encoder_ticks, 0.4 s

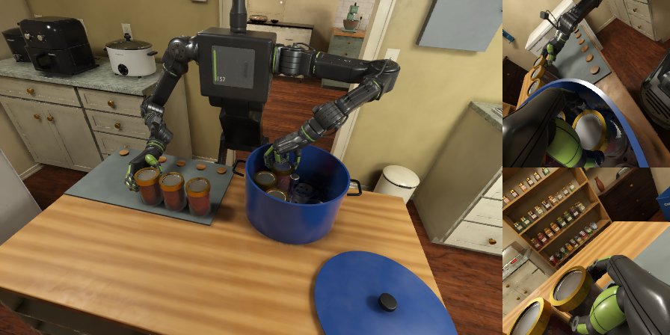R joints 4 34 -29 115 -23 -40 136, 525 -163 76, 69 65 -31, 69 -73 -1, 61, tips 15 10 125, 24 86 126, 6 86 125, -10 41 61, -21 40 56. L joints 96 73 -108 114 118 -55 -60, 374 241 111, 1 0 -100, -5 100 0, 63, tips 15 -7 125, 23 -85 125, 6 -86 126, -10 -43 56, -22 -42 51. Torso joints 465. Base. Camera 1049 237 596, -79 -12 -60, -18 98 5
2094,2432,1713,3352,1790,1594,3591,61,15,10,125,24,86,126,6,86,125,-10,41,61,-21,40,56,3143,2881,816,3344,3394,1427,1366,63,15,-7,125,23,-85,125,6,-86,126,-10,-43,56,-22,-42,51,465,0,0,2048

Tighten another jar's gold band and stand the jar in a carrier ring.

2094,2434,1713,3357,1792,1590,3589,46,17,46,116,22,67,124,6,66,121,-10,42,57,-21,40,53,3141,2879,815,3343,3393,1429,1367,48,16,-34,122,22,-73,124,6,-72,124,-10,-42,56,-21,-42,51,465,0,0,2048
